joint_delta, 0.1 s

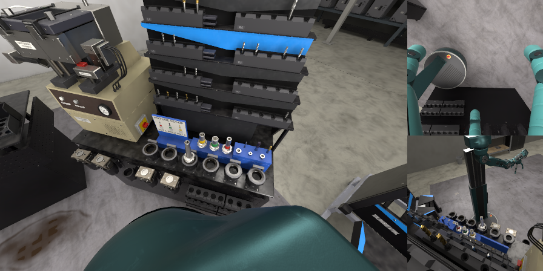R joints -95 56 52 42 -105 94, -46 560 239, -1 6 -100, 98 22 0, 148, tips 0 -84 153, 73 42 153, -73 42 153. Torso joints 845. Base. Head -35 52. Camera 91 -43 835, 50 -35 -79, -57 -82 0

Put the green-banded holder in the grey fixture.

R503495510503496500500t500502500i498499500m502499500 B500500500 E501500
